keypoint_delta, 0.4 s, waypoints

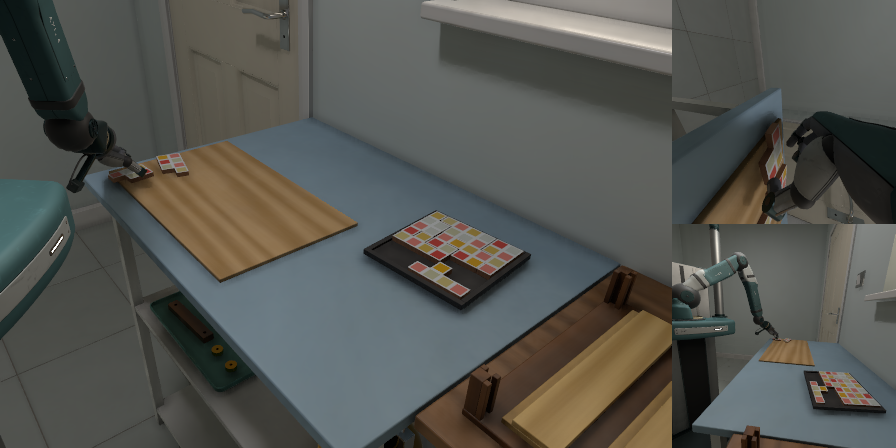R -396 493 1020, 53 70 49, -68 0 73, 34, tips 15 13 110, 15 81 111, 7 43 74. Base. Camera 518, 1 52 86, 100 -2 0

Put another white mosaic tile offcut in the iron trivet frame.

R500513499503500498497500505t501500500i500500500m500500500 B500500500
